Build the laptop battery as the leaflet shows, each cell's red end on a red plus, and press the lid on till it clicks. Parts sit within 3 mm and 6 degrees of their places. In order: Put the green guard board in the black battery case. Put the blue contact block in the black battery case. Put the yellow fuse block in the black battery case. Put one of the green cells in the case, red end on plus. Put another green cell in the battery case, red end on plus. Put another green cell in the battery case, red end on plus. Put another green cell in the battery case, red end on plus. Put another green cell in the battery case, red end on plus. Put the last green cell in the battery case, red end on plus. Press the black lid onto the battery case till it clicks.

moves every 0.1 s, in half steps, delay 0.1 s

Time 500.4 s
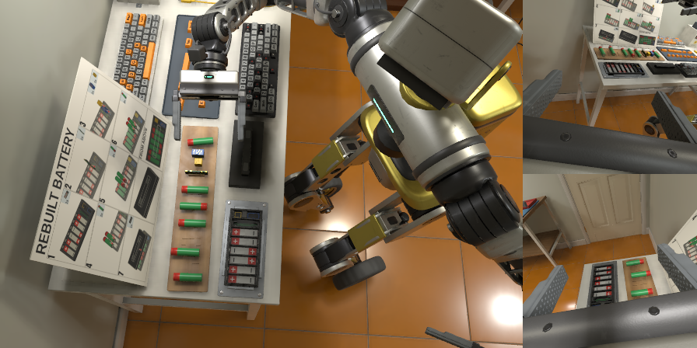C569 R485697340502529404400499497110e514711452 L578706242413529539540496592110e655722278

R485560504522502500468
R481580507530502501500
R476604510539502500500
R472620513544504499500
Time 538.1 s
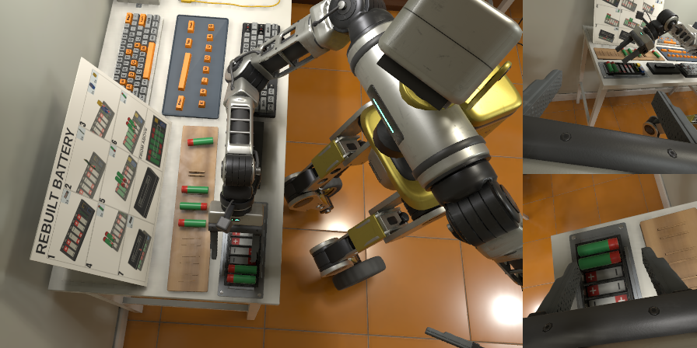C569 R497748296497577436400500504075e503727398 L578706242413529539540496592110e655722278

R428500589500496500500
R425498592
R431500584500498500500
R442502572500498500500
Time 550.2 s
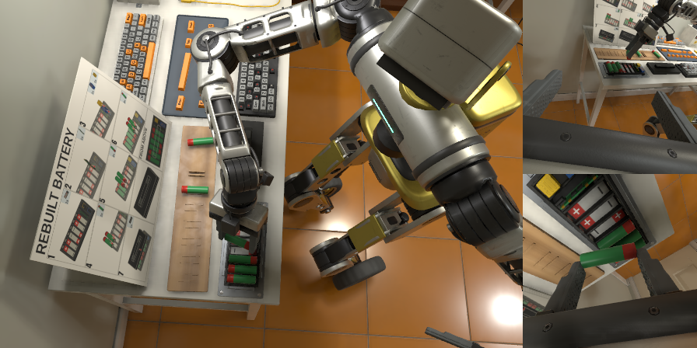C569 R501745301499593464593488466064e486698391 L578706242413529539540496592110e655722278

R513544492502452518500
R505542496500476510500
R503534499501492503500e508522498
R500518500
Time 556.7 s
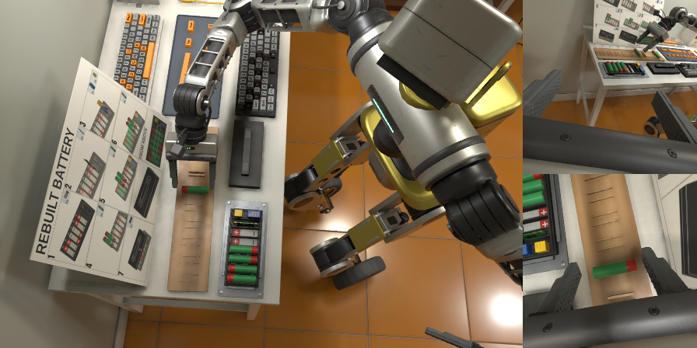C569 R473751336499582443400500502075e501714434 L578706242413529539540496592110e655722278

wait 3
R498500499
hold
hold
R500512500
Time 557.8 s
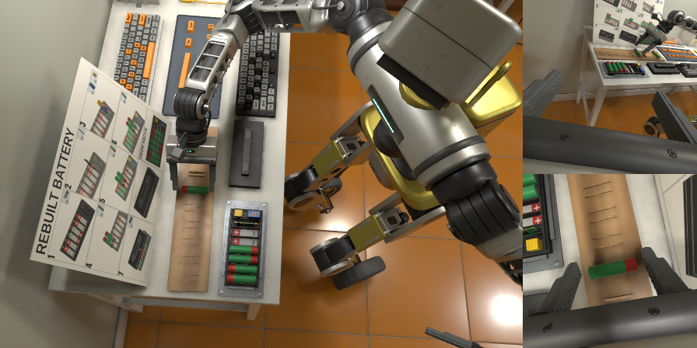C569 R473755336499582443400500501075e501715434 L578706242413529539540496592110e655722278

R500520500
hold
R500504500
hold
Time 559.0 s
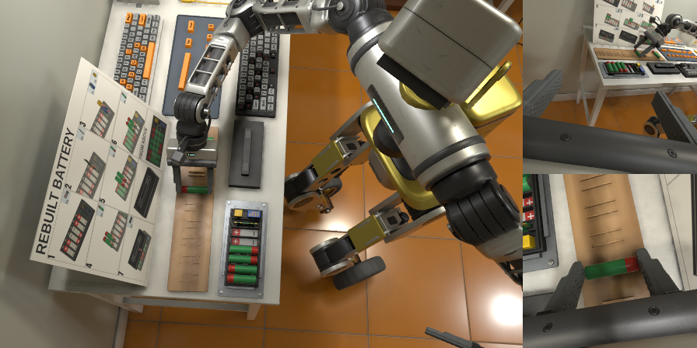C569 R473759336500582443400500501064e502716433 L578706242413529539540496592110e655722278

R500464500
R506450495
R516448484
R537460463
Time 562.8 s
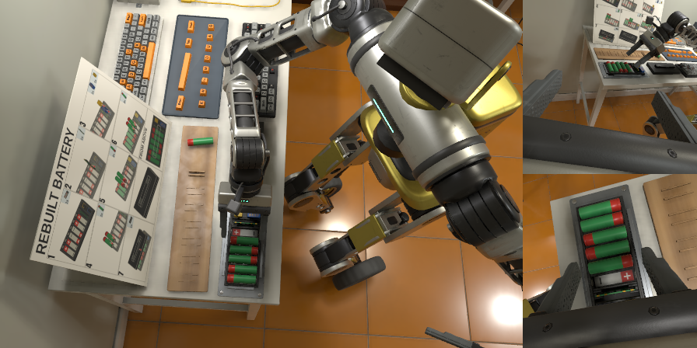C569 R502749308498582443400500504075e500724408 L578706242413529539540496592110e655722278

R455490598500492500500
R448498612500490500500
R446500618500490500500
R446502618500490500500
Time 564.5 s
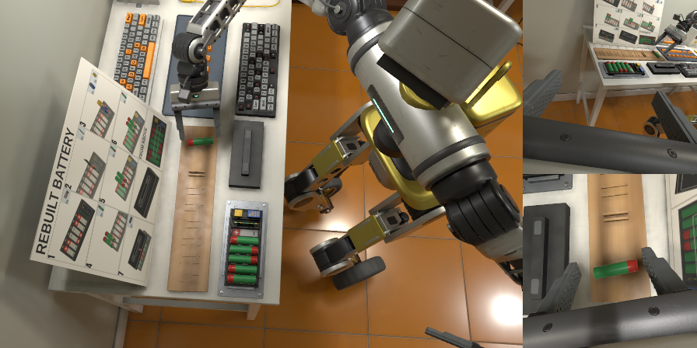C569 R475751368507582443401500487075e512697458 L578706242413529539540496592110e655722278

R497530501
R500528500
R500524500
R500520500
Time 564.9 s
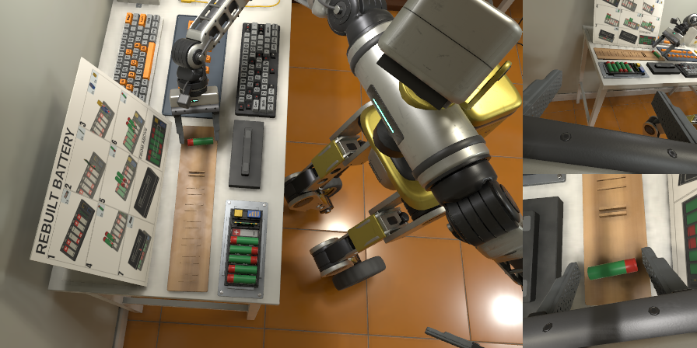C569 R475756368508582443401500487075e512699457 L578706242413529539540496592110e655722278

R500512500
hold
hold
R500500500500500500484
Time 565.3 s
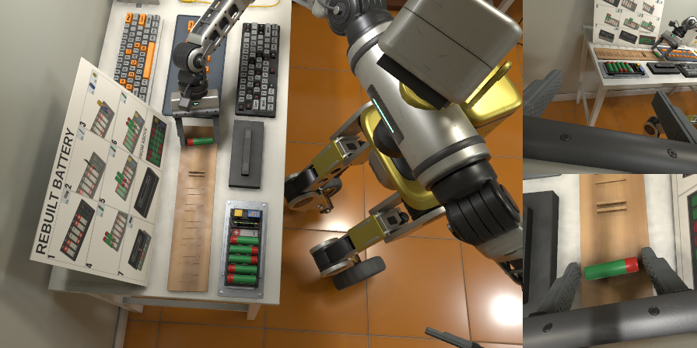C569 R474759368507582443401500487075e512700457 L578706242413529539540496592110e655722278

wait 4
R500500500500500500492
hold
hold
R500484500
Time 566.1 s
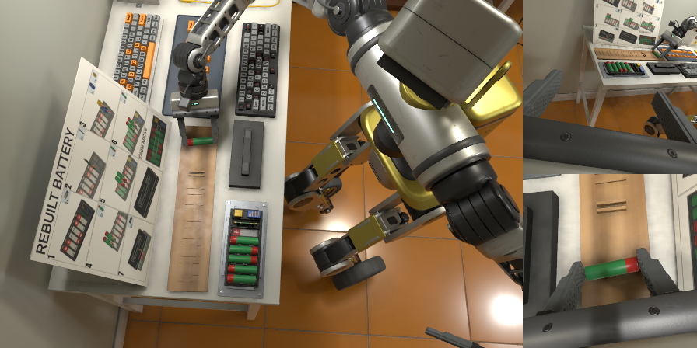C569 R474759368507582443401500487064e512700457 L578706242413529539540496592110e655722278

R501466498
R502450494
R507444486
R519452462500504500500
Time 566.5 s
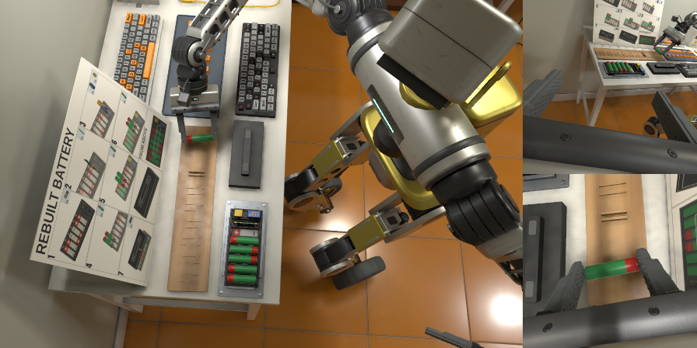C569 R475751367507582443401500487064e512698457 L578706242413529539540496592110e655722278

R531468436500506500500
R546484411500508500500
R555494394500508500500
R558496387500510500500
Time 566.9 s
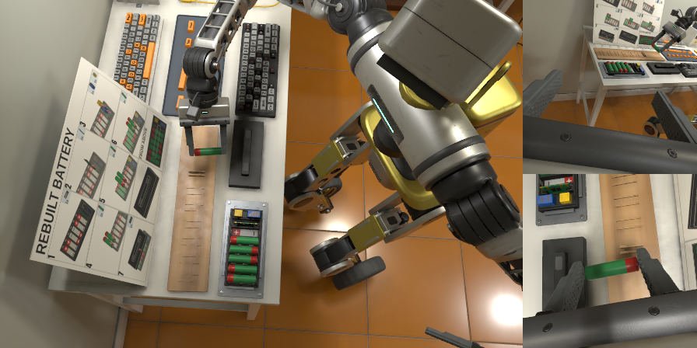C569 R483745352505582443400500491064e508702452 L578706242413529539540496592110e655722278

R559496385498510499500
R560496386498510499500
R559498388500510500500
R554502396500510500500
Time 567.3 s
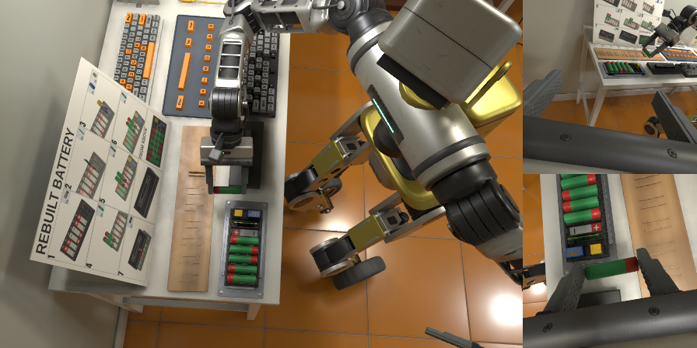C569 R495745328501582442400500498064e501715433 L578706242413529539540496592110e655722278

R546510411500510500500
R533526438
R520542463
R507544486498502499500
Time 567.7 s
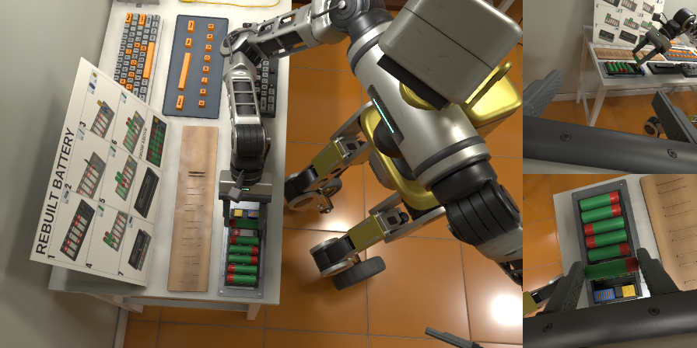C569 R503748311498582443400500504064e499723412 L578706241413529539540496592110e655722278

R502534497
R499518502500500500500
R499508502
hold
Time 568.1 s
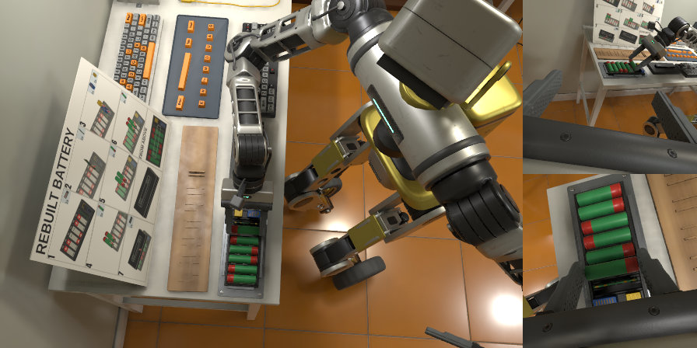C569 R504754310498582443400500504064e502726412 L578706242413529539540496592110e655722278

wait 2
R501502498
R501506498
R503510499500502500500
R502510501
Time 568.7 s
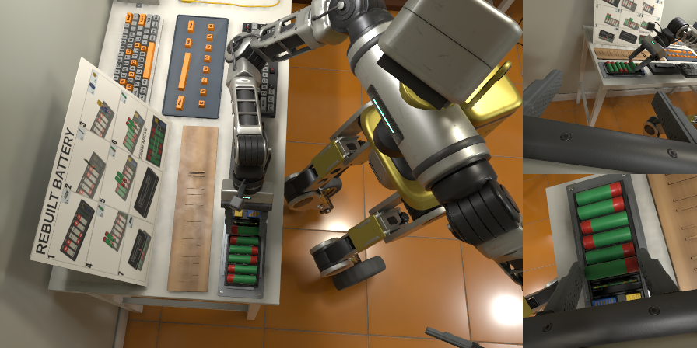C569 R504755310498582443400500504064e502726412 L578706242413529539540496592110e655722278

R500508500
R500508500
R500510500
R500510500
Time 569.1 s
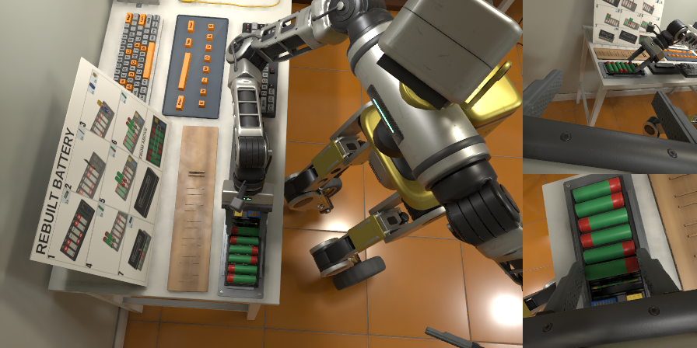C569 R504757310497582443400500505064e503727412 L578706242413529539540496592110e655722278

R500508500
hold
hold
R500502500500500500510
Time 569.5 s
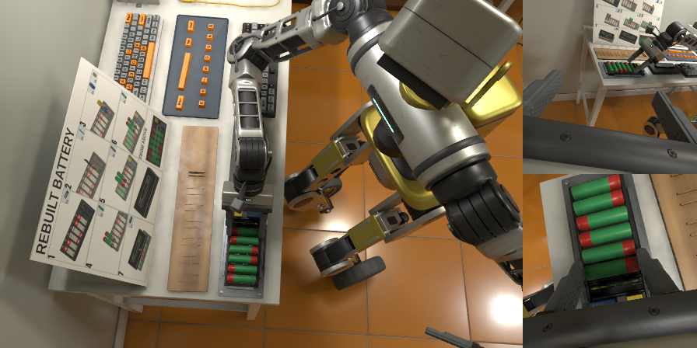C569 R504759310497582442400500505064e503727412 L578706242413529539540496592110e655722278

R500502500500500500507
hold
hold
R500492500
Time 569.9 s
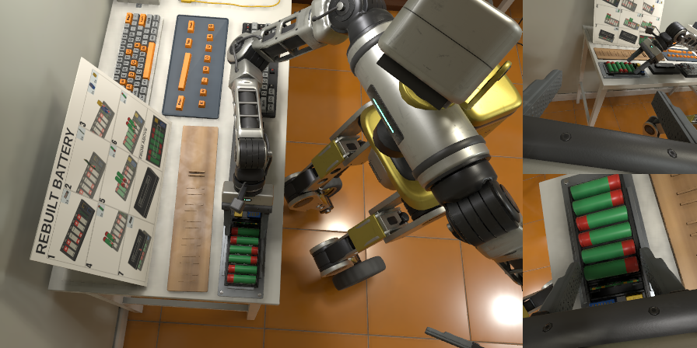C569 R504759310497582442400500505071e503727412 L578706242413529539540496592110e655722278

R500478500
R500458500502506504500
R502440501506514509500
R499424512510526507460
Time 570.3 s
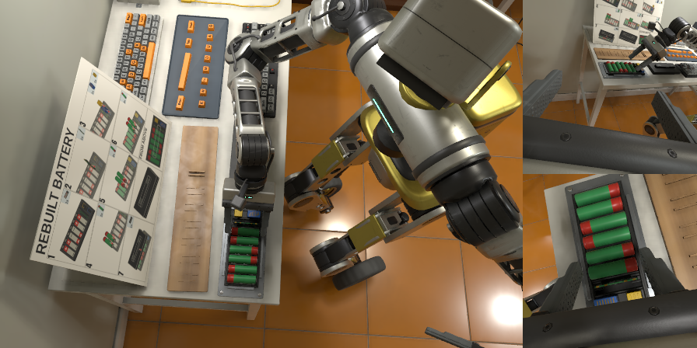C569 R504753310494582444400498508071e502726411 L578706242413529539540496592110e655722278

R495410525511534498460
R487408547510526485468
R483418571506504470500
R480440590497486469500
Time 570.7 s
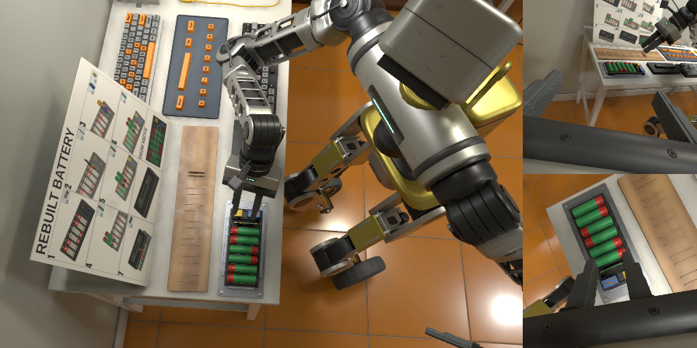C569 R503734317488587451403501526030e497721406 L578706241413529539540496592110e655722278

R473466600486478478500
R474502603480476491500
R478534604478476500500
R489560599484482506500
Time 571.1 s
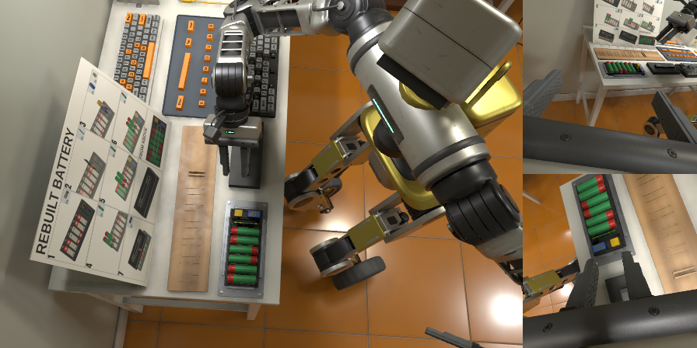C569 R498730338507582443402516510030e500716430 L578706242413529539540496592110e655722278

R498576593493494510500
R511576580503500514500
R524564567508502517500
R530546549508502517500
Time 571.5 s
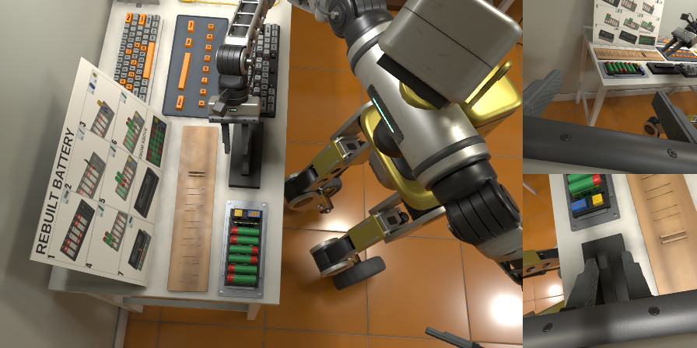C569 R498745357504580440400508505030e517707457 L578706242413529539540496592110e655722278

R526528532507500512500
R519514518503498507500
hold
hold
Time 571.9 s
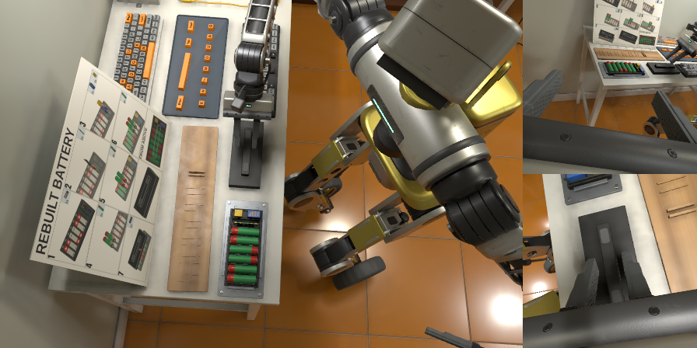C569 R503750363497582443400500504030e522698464 L578706242413529539540496592110e655722278

hold
R501512496
R503524492
R504530493
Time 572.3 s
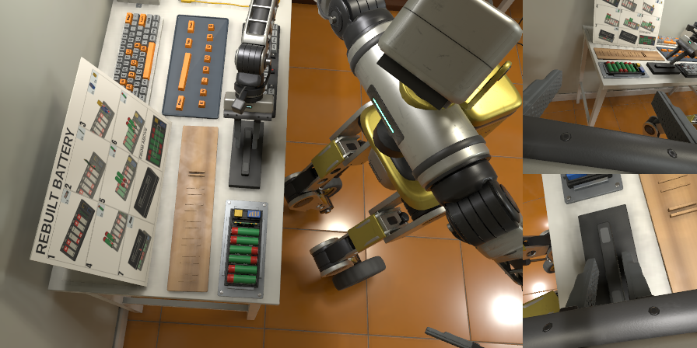C569 R504752362498582443400500504030e522699464 L578706242413529539540496592110e655722278

R504528498
R500526500
R500520500
R500512500
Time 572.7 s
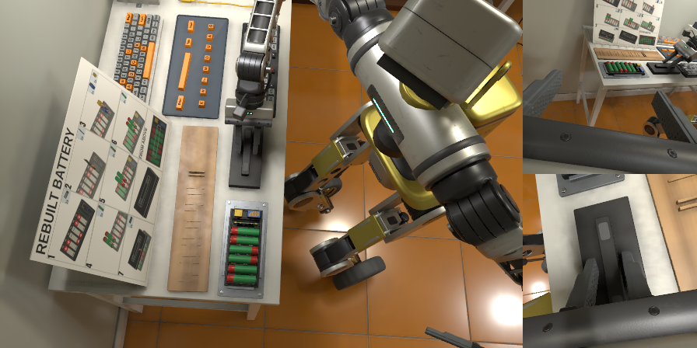C569 R504757362498582443400500504030e523703463 L578706242413529539540496592110e655722278

hold
hold
R500500500501500498481
hold
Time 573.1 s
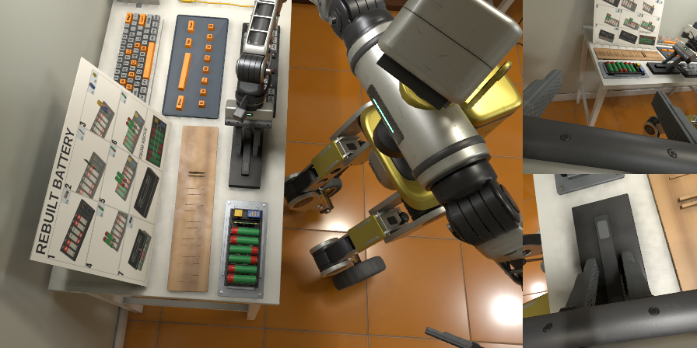C569 R504758362498582443400500504030e524704463 L578706242413529539540496592110e655722278

hold
hold
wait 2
R500482500
R498466499
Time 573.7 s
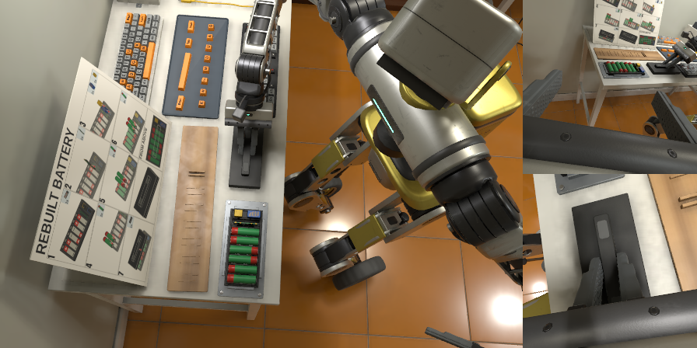C569 R504758362498582443400501504019e524704462 L578706242413529539540496592110e655722278

R497454498
R492452494501500496500
R476462481501498484500
R463470458500494476500
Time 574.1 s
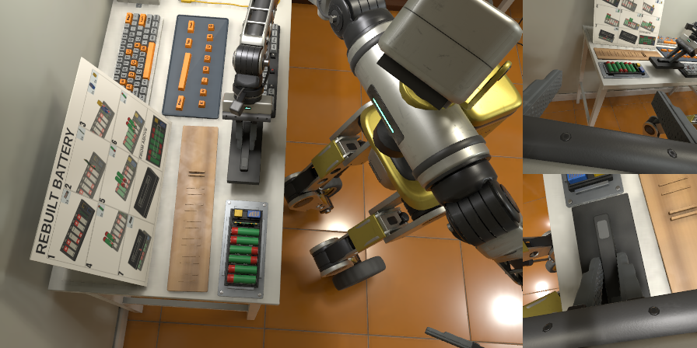C569 R503750361499582443400502504019e521701462 L578706242413529539540496592110e655722278

R467470424497482486500
R478466398495476504500
R493468379498488511500
R507474372503504509500
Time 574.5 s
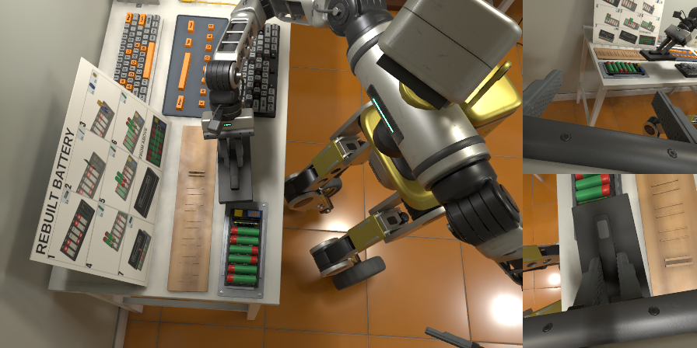C569 R496742344512581443401509492019e511715445 L578706242413529539540496592110e655722278

R518484370503512509500
R524492372502514511500
R526506380500514507500
R524520393498512506500
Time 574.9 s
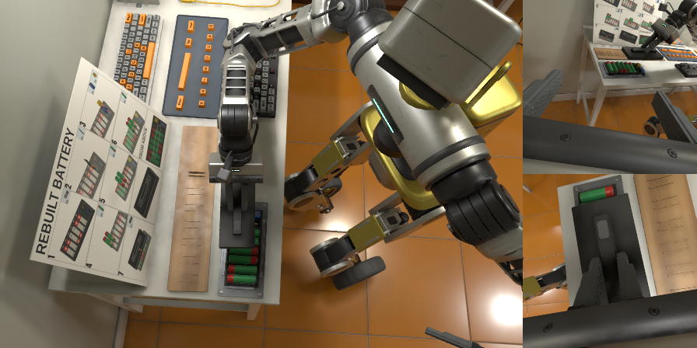C569 R500740316502583445400502500019e501724416 L578706242413529539540496592110e655722278

R518536423495508504500e522526435
R513546453
R506548480497502501500
R501538496
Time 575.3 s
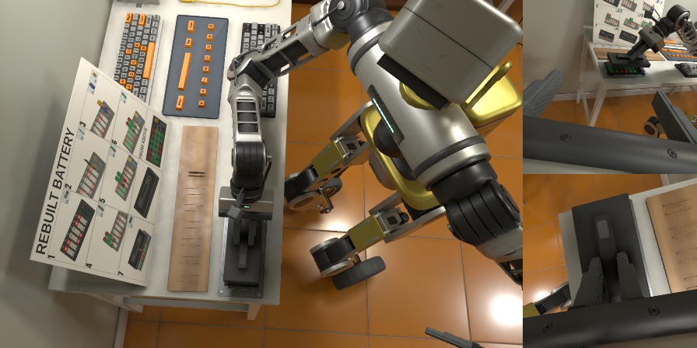C569 R504747302498582443400500505019e504728400 L578706242413529539540496592110e655722278

R499522502
hold
hold
hold
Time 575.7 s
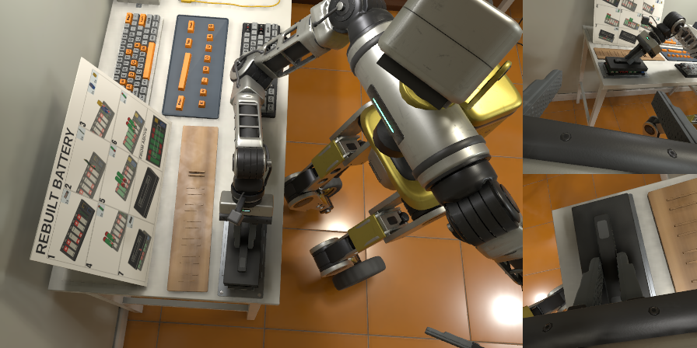C569 R504751302497582443400500505019e506730401 L578706242413529539540496592110e655722278

R500500500
R500502500
R500504500
R502508501500498500500
R502510501
R500510500
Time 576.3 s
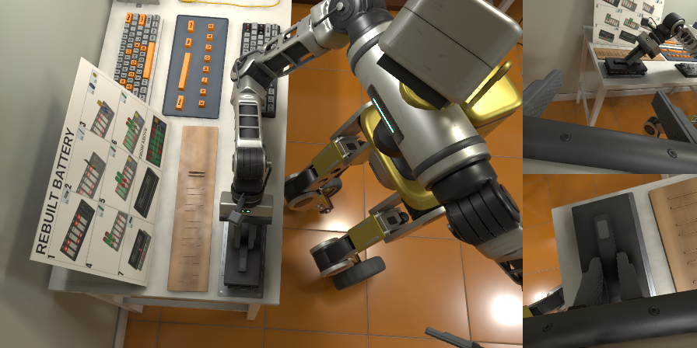C569 R504753302498582443400500504019e506730401 L578706242413529539540496592110e655722278

R500508500
R500508500
R500510500
R500510500
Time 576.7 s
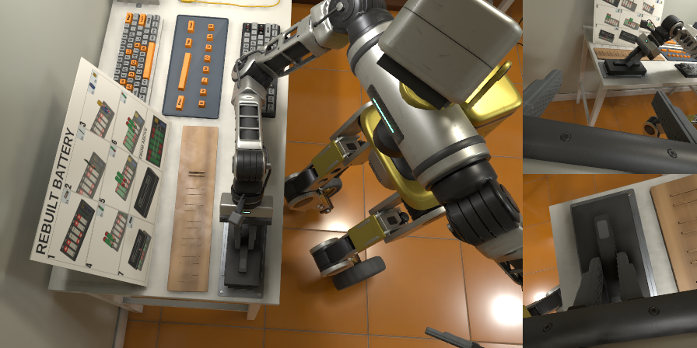C569 R504755302498582443400500504019e506731402 L578706242413529539540496592110e655722278

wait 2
R500510500
R500514500
R500518500
R500524500
R500526500
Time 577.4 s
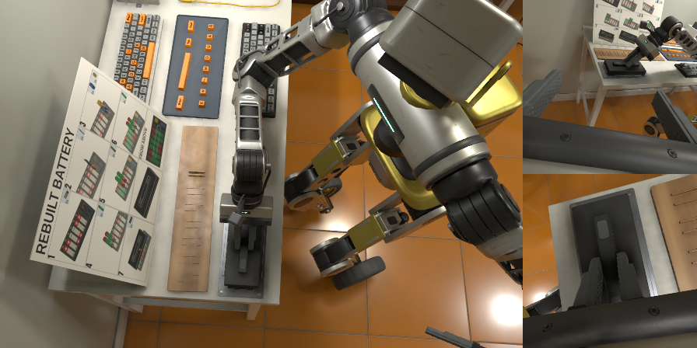C569 R504755302498582442400500504019e507731402 L578706242413529539540496592110e655722278

R500530500
hold
hold
R500528500
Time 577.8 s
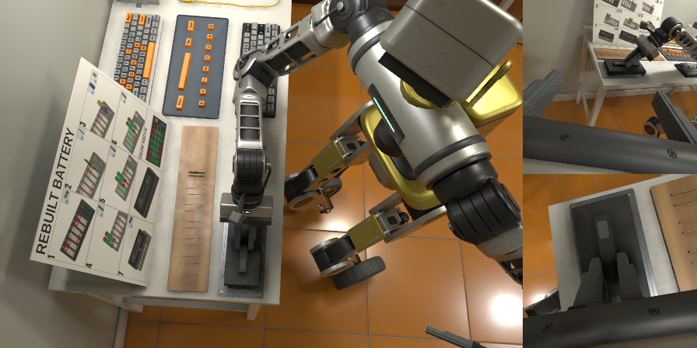C569 R504755302497581442400500504019e507731403 L578706242413529539540496592110e655722278

hold
R500526500
R500516500
R500506500
R500504500
R500502500503500499517
hold
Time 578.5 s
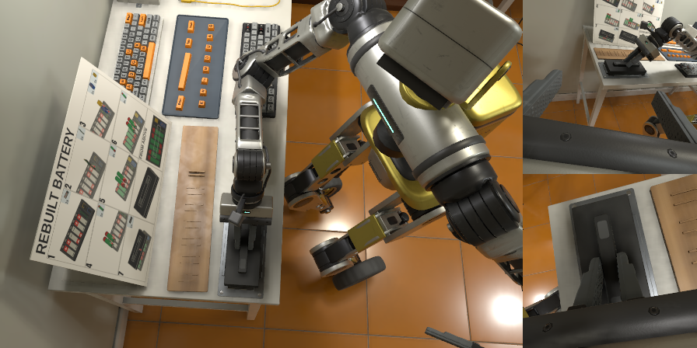C569 R504755302497581442400500504020e507731403 L578706242413529539540496592110e655722278

hold
hold
R500496500
R500482500
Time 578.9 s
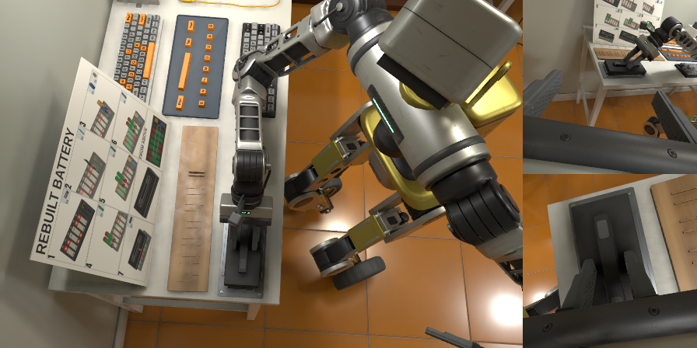C569 R504755302498582443400500504036e507731402 L578706242413529539540496592110e655722278

R501464503
R501438513
R501418523
R501410530
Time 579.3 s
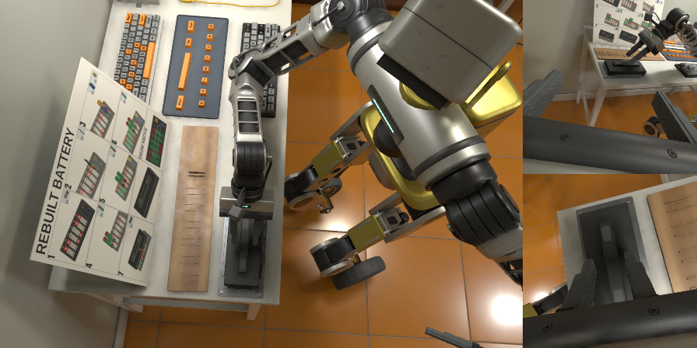C569 R504746303497582443400500504036e504729402 L578706242413529539540496592110e655722278

R502414533
R500434529
R499460519
R500482510
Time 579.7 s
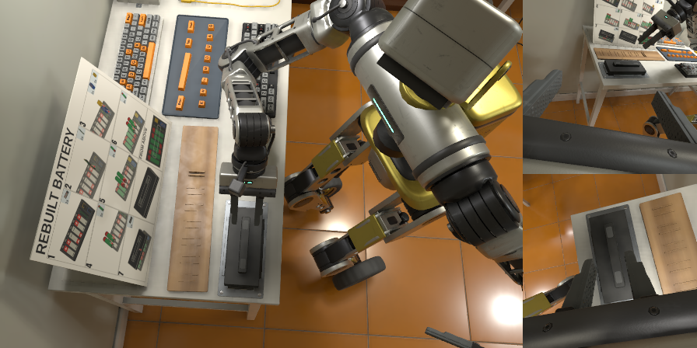C569 R504729310497582443400500504036e499723402 L578706242413529539540496592110e655722278

hold
hold
hold
hold
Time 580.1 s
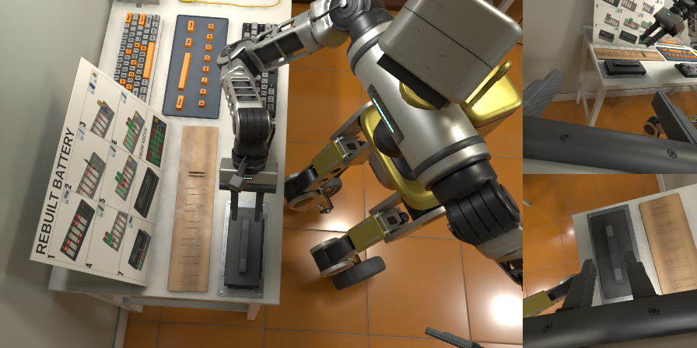C569 R504728311497582443400500504036e498722402 L578706242413529539540496592110e655722278

hold
hold
hold
hold
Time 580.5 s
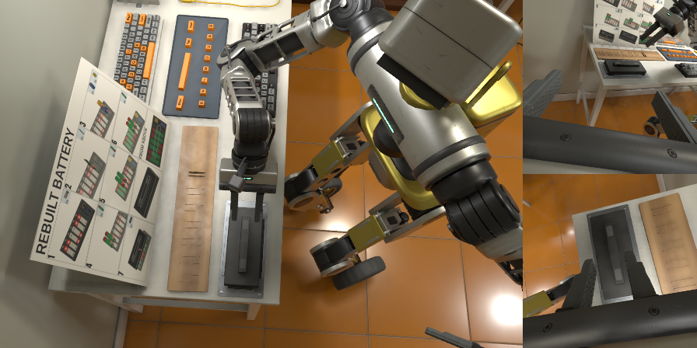C569 R504728311497582443400500504036e498722402 L578706242413529539540496592110e655722278

hold
hold
hold
hold
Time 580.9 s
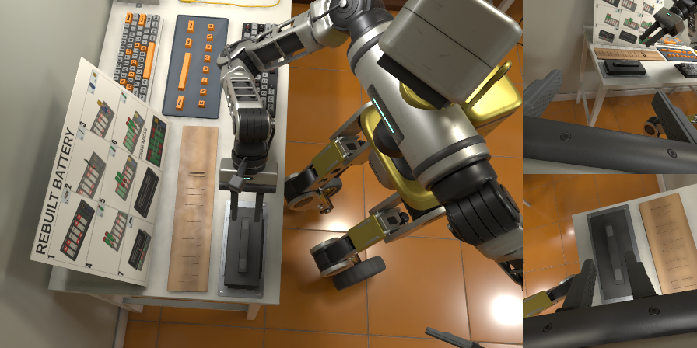C569 R504728311497582443400500504036e498722402 L578706242413529539540496592110e655722278

done
